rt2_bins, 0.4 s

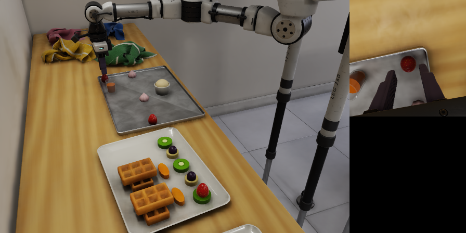R 872 -259 59, 0 0 -100, 17 -99 0, 36. Base. Camera 799 929 583, -15 -82 -55, -98 19 -2

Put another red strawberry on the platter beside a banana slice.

0 129 128 118 128 128 128 170 128 128 128
